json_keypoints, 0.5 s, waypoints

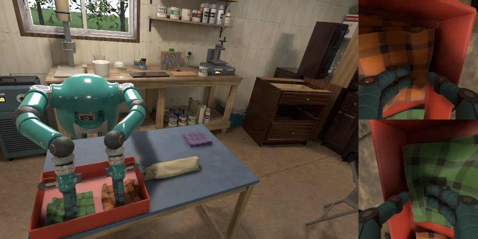R 786 -92 46, 44 1 -90, -90 -2 -44, 26, tips 0 -22 146, 12 21 147, -12 21 147. L 778 80 41, 43 2 -90, 90 2 43, 26, tips 0 22 146, 12 -21 147, -12 -20 146. Base. Camera 1328 6 689, -79 40 -46, 40 91 11
{"right": {"points": [733.4, -92.3, 154.0, 806.4, -91.1, 56.1, 765.0, -92.1, 36.0], "thumb": [0.0, -22.3, 145.7], "index": [11.5, 21.0, 146.6], "middle": [-11.5, 20.8, 146.5]}, "left": {"points": [726.7, 77.7, 149.7, 798.4, 80.1, 50.9, 757.2, 79.0, 31.5], "thumb": [0.0, 22.1, 145.5], "index": [11.5, -20.6, 146.5], "middle": [-11.5, -20.4, 146.4]}, "base": [0.0, 0.0, 0.000]}

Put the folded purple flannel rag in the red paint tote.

{"right": {"points": [704.3, -92.8, 242.4, 782.4, -91.6, 146.9, 730.6, -92.8, 121.8], "thumb": [0.0, -27.9, 145.7], "index": [11.5, 27.1, 146.6], "middle": [-11.5, 26.9, 146.7]}, "left": {"points": [699.9, 76.9, 239.0, 777.1, 79.5, 142.8, 725.0, 78.2, 118.2], "thumb": [0.0, 28.0, 145.5], "index": [11.5, -26.8, 146.5], "middle": [-11.5, -26.5, 146.4]}}
